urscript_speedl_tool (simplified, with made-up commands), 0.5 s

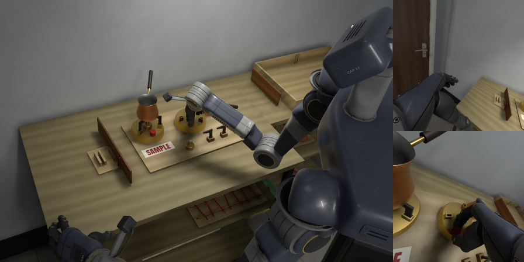R 55 990 1160, 0 100 -1, 3 1 100, 19, tips 13 28 124, 24 60 124, 6 64 124, -11 43 56, -22 42 51. L -188 783 525, -4 62 78, 97 20 -11, 96, tips 15 12 123, 21 -106 124, 4 -106 125, -13 -107 122, -28 -104 102. Base. Camera 1052, 5 67 74, 100 -8 0

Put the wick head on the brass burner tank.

right: speedl(in_tool([0.000, -0.001, -0.009, -0.01, 0.00, -0.02]), a=5)
right: rq_move(196)
right: set_thumb([0.004, -0.002, 0.002])
right: set_index([0.000, 0.009, 0.003])
right: set_middle([0.000, 0.000, 0.000])
right: set_ring([-0.001, -0.001, 0.007])
right: set_little([-0.001, -0.002, 0.006])
left: speedl(in_tool([0.000, 0.000, 0.000, 0.00, 0.00, 0.00]), a=5)
left: rq_move(0)
left: set_thumb([0.000, 0.000, 0.000])
left: set_index([0.000, 0.000, 0.000])
left: set_middle([0.000, 0.000, 0.000])
left: set_ring([0.000, 0.000, 0.000])
left: set_little([0.000, 0.000, 0.000])
set_base([0.000, 0.000, 0.000])
